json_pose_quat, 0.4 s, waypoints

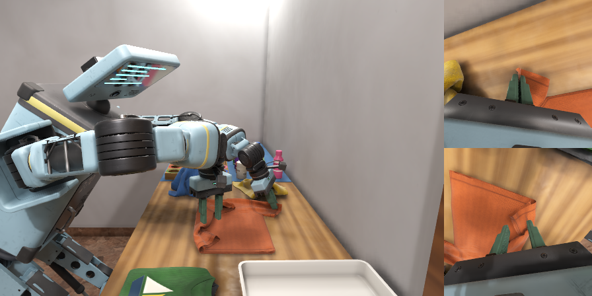R 498 -167 83, 0 0 -100, -86 -51 0, 37. L 729 53 23, 44 0 -90, -45 -87 -22, 2. Base. Camera 495 -943 455, 4 98 -22, 100 -4 2
{"right": {"position": [0.498, -0.167, 0.083], "rotation": [0.001, -0.870, 0.494, -0.002], "gripper": 0.037}, "left": {"position": [0.729, 0.053, 0.023], "rotation": [0.060, -0.941, 0.252, -0.219], "gripper": 0.002}, "base": [0.000, 0.000, 0.000]}

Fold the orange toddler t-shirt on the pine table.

{"right": {"position": [0.504, -0.157, 0.053], "rotation": [0.002, -0.865, 0.502, -0.001]}, "left": {"rotation": [0.060, -0.941, 0.251, -0.220], "gripper": 0.000}}
